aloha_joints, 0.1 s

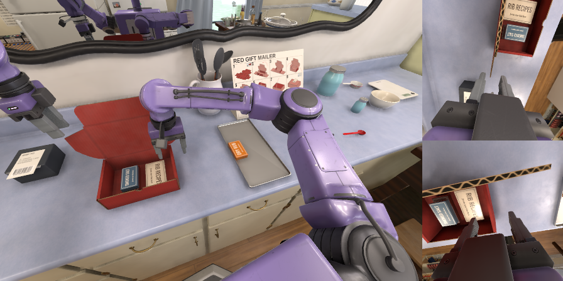R joints 104 27 87 92 -41 -113 109, 501 -60 129, 0 0 -100, -13 -99 0, 69. L joints 132 21 44 57 -5 -108 -44, 615 218 242, 1 -7 -100, -99 16 -2, 32. Torso joints 753. Base. Camera 123 -33 554, 63 -29 -72, -42 -91 0
[2.296, 0.363, 0.763, 0.993, -0.086, -1.893, -0.775, 0.34, 1.816, 0.474, 1.511, 1.614, -0.708, -1.965, 1.907, 0.74, 0.753, 0.000, 0.000, 0.000]

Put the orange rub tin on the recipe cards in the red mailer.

[2.296, 0.362, 0.763, 0.991, -0.085, -1.895, -0.774, 0.34, 1.821, 0.700, 1.507, 1.753, -0.701, -2.006, 1.844, 0.74, 0.752, 0.000, 0.000, 0.000]
